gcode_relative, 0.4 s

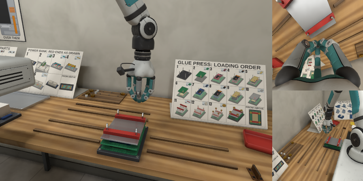R 361 -378 140, 1 1 -100, 100 3 1, 10, tips 0 -12 147, 12 -4 147, 8 11 147, -8 11 147, -12 -3 146. Base. Camera -199 -474 361, 93 19 -32, 21 -98 4

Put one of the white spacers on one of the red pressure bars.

G91 G1 X-30.4 Y-19.6 Z-0.6 A0.0 B0.0 C0.0 S0.0
